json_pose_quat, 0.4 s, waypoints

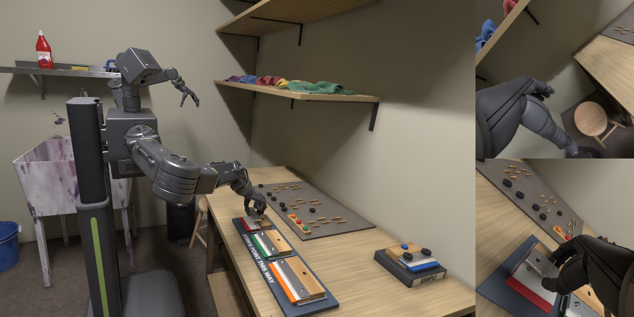R 442 -327 72, 2 0 -100, 100 -8 2, 23, tips 13 20 104, 20 57 105, 5 56 106, -8 36 47, -18 35 43. L 378 448 372, 0 0 -100, -100 0 0, 81, tips 13 10 103, 18 -89 104, 3 -90 105, -11 -90 102, -24 -88 86. Base. Camera 27 -1065 559, 39 87 -31, 92 -40 6
{"right": {"position": [0.442, -0.327, 0.072], "rotation": [0.007, 0.734, 0.680, 0.006], "gripper": 0.023, "thumb": [0.013, 0.020, 0.104], "index": [0.020, 0.057, 0.105], "middle": [0.005, 0.056, 0.106], "ring": [-0.008, 0.036, 0.047], "little": [-0.018, 0.035, 0.043]}, "left": {"position": [0.378, 0.448, 0.372], "rotation": [0.001, 0.707, -0.707, 0.000], "gripper": 0.081, "thumb": [0.013, 0.010, 0.103], "index": [0.018, -0.089, 0.104], "middle": [0.003, -0.090, 0.105], "ring": [-0.011, -0.090, 0.102], "little": [-0.024, -0.088, 0.086]}, "base": [0.000, 0.000, 0.000]}

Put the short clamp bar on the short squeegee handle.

{"right": {"position": [0.441, -0.326, 0.066], "rotation": [0.005, 0.733, 0.680, 0.005], "gripper": 0.008, "thumb": [0.014, 0.030, 0.102], "index": [0.019, 0.051, 0.104], "middle": [0.005, 0.050, 0.103], "little": [-0.018, 0.035, 0.044]}}
